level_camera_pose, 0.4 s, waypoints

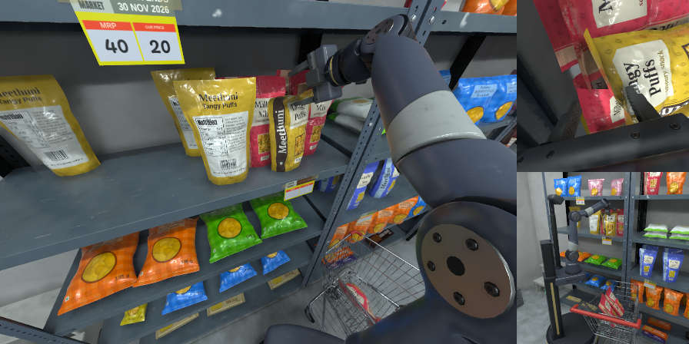R 107 110 529, -52 44 74, 26 90 -35, 70. Base. Head 13 38. Camera 1616, 0 61 79, 100 0 0
R527528382448544574526590465070 B500500500 E500500

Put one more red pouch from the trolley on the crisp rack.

R534535372 E499500
